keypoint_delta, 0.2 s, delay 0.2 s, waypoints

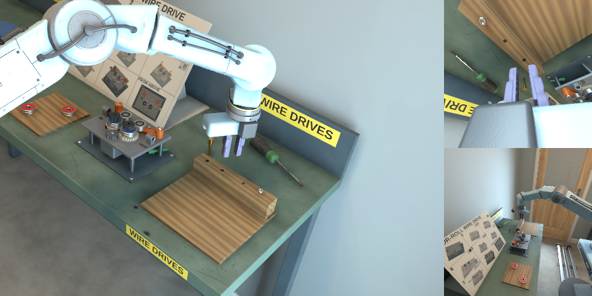R 113 592 815, 0 100 0, -93 0 -36, 17. Base. Camera 707, 8 59 81, 99 -14 0

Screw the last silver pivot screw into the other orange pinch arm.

R561514465486499519513499485
